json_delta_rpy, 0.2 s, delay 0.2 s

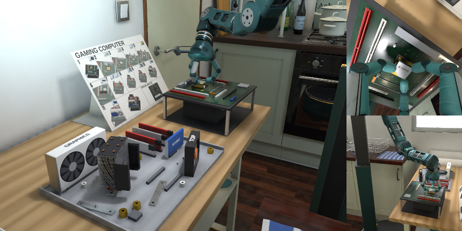R 322 -364 125, 0 0 -100, -51 -86 0, 37, tips 0 -28 136, 23 13 137, -23 13 137. Base. Camera 431 759 488, 0 -91 -41, -100 0 0

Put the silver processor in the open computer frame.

{"arm": {"position": {"x": -0.3, "y": 0.0, "z": -5.3}, "rotation": {"roll": 0.1, "pitch": 0.0, "yaw": -0.5}, "grip": 0.15}}
